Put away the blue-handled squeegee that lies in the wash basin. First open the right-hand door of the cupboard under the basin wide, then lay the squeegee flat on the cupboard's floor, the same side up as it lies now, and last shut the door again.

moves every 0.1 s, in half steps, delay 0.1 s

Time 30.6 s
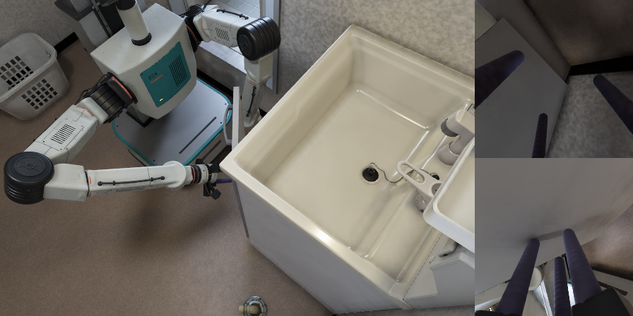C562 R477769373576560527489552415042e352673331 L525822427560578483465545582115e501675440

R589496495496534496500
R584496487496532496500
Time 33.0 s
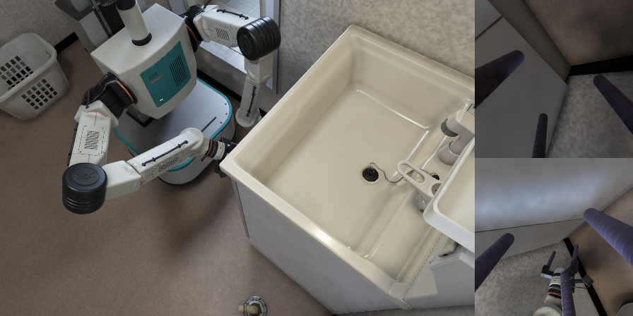C562 R492774384582557494460549423116e383685328 L526822427560578483465545582115e501675440

hold
hold
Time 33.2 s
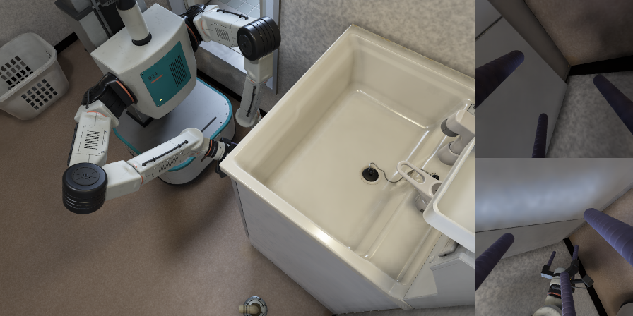C562 R492774384582557494460549423116e383685328 L526822427560578483465545582115e501675440

hold
hold
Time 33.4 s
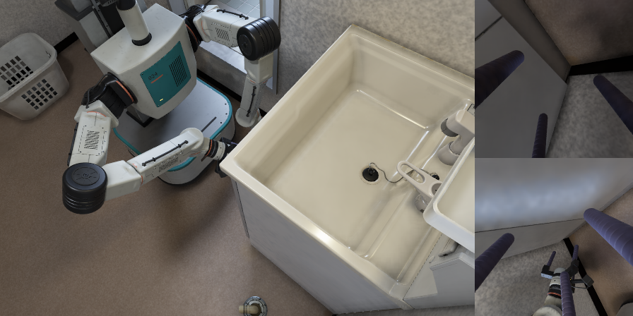C562 R492774384582557494460549423116e383685328 L526822427560578483465545582115e501675440

hold
hold
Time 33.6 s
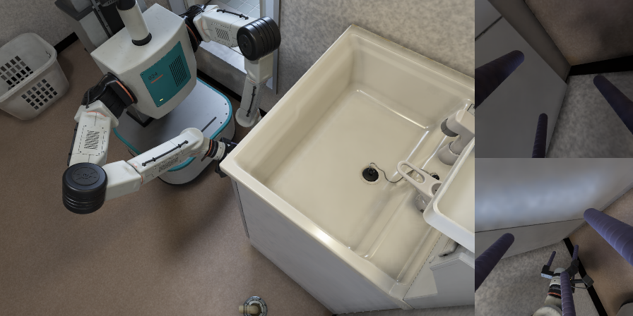C562 R492774384582558494460549423116e383684328 L526822427560578483465545582115e501675440

done
